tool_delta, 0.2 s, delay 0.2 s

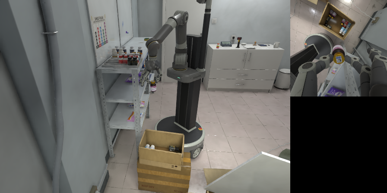R 49 523 1287, 0 100 5, -97 2 -26, 30, tips 0 -27 176, 30 95 177, 0 26 178, -30 94 176. Base. Camera 1577, -1 46 89, 100 3 0

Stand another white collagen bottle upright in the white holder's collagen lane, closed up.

R433515398502497480485t500508497i500500500m500488496r500500500 B500500500
